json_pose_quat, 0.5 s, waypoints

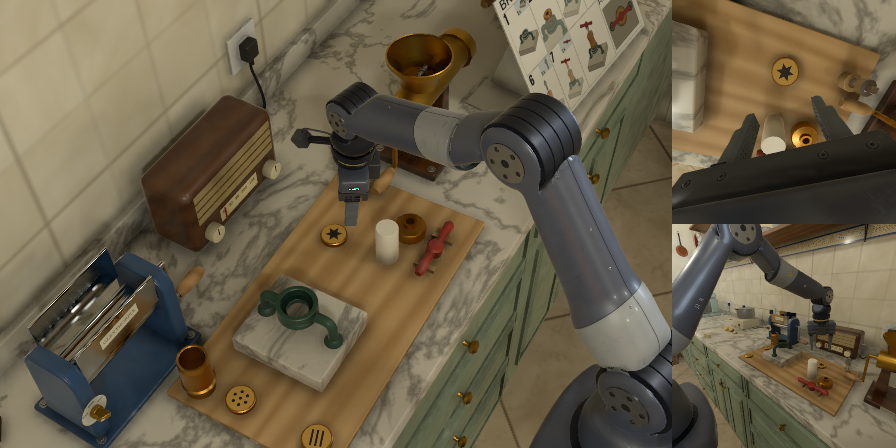R 617 -113 129, 10 -2 -99, 59 -80 8, 66. Base. Camera 15 715 1296, 39 -51 -77, -83 -56 -5
{"arm": {"position": [0.617, -0.113, 0.129], "rotation": [0.027, 0.948, 0.313, 0.046], "gripper": 0.066}, "base": [0.000, 0.000, 0.000]}

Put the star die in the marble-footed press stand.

{"arm": {"position": [0.649, -0.110, 0.059], "rotation": [-0.005, 0.963, 0.269, -0.004]}, "base": [0.000, 0.000, 0.001]}
